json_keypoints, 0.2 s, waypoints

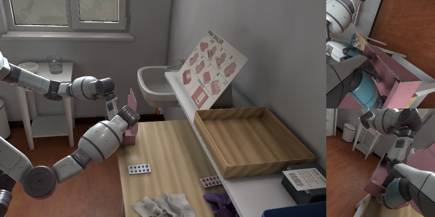R 763 -104 819, 1 -3 -100, -4 100 -3, 0, tips 23 58 151, 23 82 153, 9 56 77. L 792 54 807, 55 4 -83, 11 99 12, 25, tips 21 -28 153, 22 -92 155, 9 -54 93. Base. Camera 651 -1282 1746, 23 83 -51, 97 -22 8
{"right": {"points": [761.3, -100.4, 938.5, 763.0, -113.7, 818.8, 762.1, -93.7, 818.3], "thumb": [22.9, 57.5, 151.1], "index": [23.1, 81.8, 153.4], "middle": [9.0, 55.9, 77.3]}, "left": {"points": [725.7, 49.3, 906.6, 794.5, 75.9, 809.4, 789.5, 31.8, 804.0], "thumb": [21.4, -28.2, 153.1], "index": [21.6, -92.1, 155.0], "middle": [8.5, -54.3, 92.9]}, "base": [0.0, 0.0, 0.000]}

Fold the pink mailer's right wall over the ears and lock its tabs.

{"right": {"points": [763.8, -102.6, 916.4, 764.1, -118.0, 797.0, 763.2, -98.1, 796.1], "thumb": [23.7, 68.5, 147.1], "index": [25.1, 68.2, 149.6], "middle": [9.0, 55.5, 79.1]}, "left": {"points": [729.8, 47.5, 893.5, 796.8, 75.6, 795.8, 792.0, 35.1, 789.6], "thumb": [21.5, -28.3, 152.8], "index": [24.8, -86.9, 154.1], "middle": [8.5, -54.2, 92.5]}, "base": [-0.1, 0.1, 0.001]}
